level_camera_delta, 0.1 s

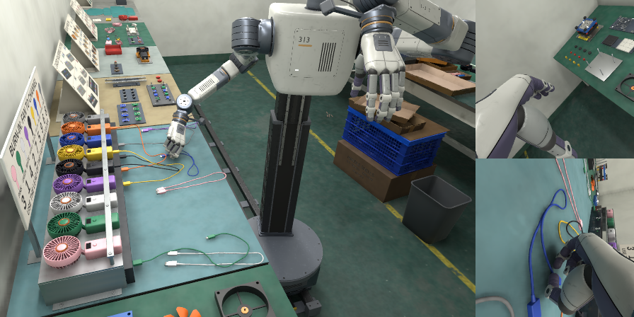R -242 789 1231, -52 83 -19, 34 0 -94, 1, tips 18 35 105, 19 59 107, 6 44 69, -10 41 61, -21 40 55. L 276 293 691, 0 100 0, -4 0 100, 96, tips 15 12 123, 21 -106 124, 4 -106 125, -13 -107 122, -28 -104 102. Base. Camera 791, 3 54 84, 100 -5 0

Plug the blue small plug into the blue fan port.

R494505499498499508509t499494502i498507501m500500506r500500502l500500502 L500501500 B500500500
